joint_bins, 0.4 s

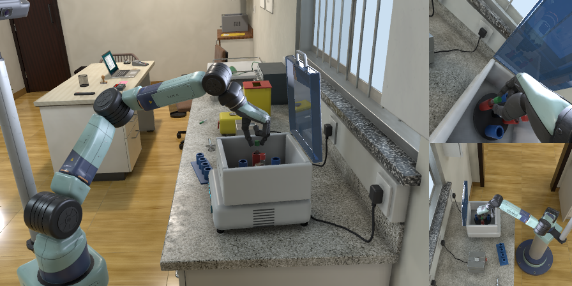R joints 73 -53 81 74 71 73 -26, 328 536 204, 1 0 -100, 65 76 1, 8, tips 15 30 125, 16 63 125, 6 44 71, -10 41 64, -22 40 57. Camera 1037 -322 666, -67 64 -38, 70 71 -5

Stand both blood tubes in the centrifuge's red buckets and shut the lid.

136 138 120 104 124 141 138 34 128 126 128 127 131 128 128 128 130 128 128 128 129 128 129
